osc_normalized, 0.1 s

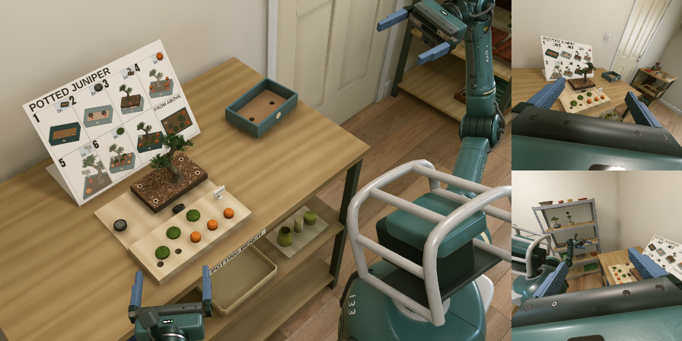R 297 -373 1325, 35 94 -8, 94 -34 10, 110. L 405 230 1106, 66 -75 -7, -75 -66 4, 110. Base. Camera -29 547 1957, 41 -54 -74, -80 -60 0

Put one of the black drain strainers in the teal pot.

[0.000, 0.000, 0.000, 0.000, 0.000, 0.000, -1.00, 0.000, 0.000, 0.000, 0.000, 0.000, 0.000, -1.00, 0.171, 0.070, -0.036]
